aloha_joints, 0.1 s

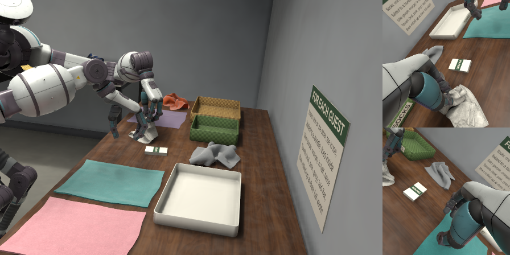R joints 108 58 -60 108 68 -74 28, 790 -261 931, 0 -1 -100, 95 31 0, 49, tips 21 23 153, 30 93 154, 6 93 154. L joints 108 34 -61 99 65 -80 23, 804 34 903, -6 5 -100, -81 59 8, 0, tips 23 -44 154, 30 -65 156, 6 -64 155. Torso joints 292. Base. Camera 1146 -1434 1402, -10 94 -33, 99 14 9
[1.883, 0.588, -1.070, 1.736, 1.135, -1.402, 0.395, 0.00, 0.023, -0.044, 0.154, 0.030, -0.065, 0.156, 0.006, -0.064, 0.155, 1.886, 1.010, -1.055, 1.878, 1.181, -1.291, 0.496, 0.42, 0.021, 0.023, 0.153, 0.030, 0.093, 0.154, 0.006, 0.093, 0.154, 0.292, 0.000, 0.000, 0.000]

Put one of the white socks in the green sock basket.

[1.872, 0.598, -1.062, 1.757, 1.177, -1.398, 0.340, 0.00, 0.025, -0.079, 0.139, 0.028, -0.041, 0.145, 0.007, -0.053, 0.149, 1.886, 1.010, -1.055, 1.879, 1.181, -1.291, 0.496, 0.42, 0.022, 0.023, 0.153, 0.030, 0.093, 0.154, 0.006, 0.093, 0.155, 0.292, 0.000, 0.000, 0.000]
